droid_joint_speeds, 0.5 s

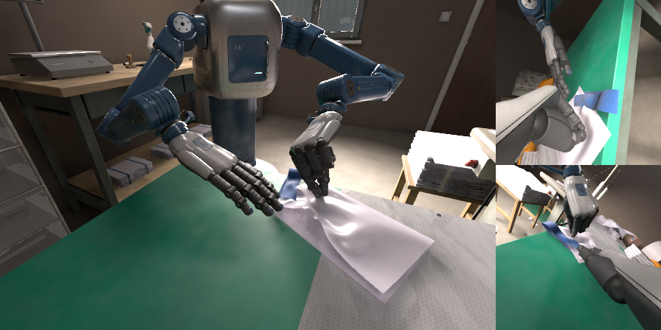R joints 27 40 -21 106 62 -72 -22, 732 -256 695, 12 5 -99, 63 77 11, 42, tips 79 147 106, 38 203 137, 6 217 145, -25 206 139, -57 174 121. L joints 63 33 -74 103 45 -49 -14, 789 -12 721, 54 6 -84, -21 98 -6, 0, tips 21 -58 176, 24 -73 178, 9 -64 89, -14 -61 80, -31 -59 73. Torso joints 187. Camera 1182 -334 1062, -83 27 -49, 31 95 0

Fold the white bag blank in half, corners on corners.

[0.33, -0.14, -0.09, -0.69, 0.47, -0.14, -1.06, 0.69, 0.000, 0.000, 0.000, 0.000, 0.000, 0.000, 0.000, 0.000, 0.000, 0.000, 0.000, 0.000, 0.000, 0.000, 0.000, 0.00, 0.00, 0.00, 0.00, 0.00, 0.00, 0.00, 1.00, 0.000, 0.000, 0.000, 0.000, 0.000, 0.000, 0.000, 0.000, 0.000, 0.000, 0.000, 0.000, 0.000, 0.000, 0.000, 0.000]
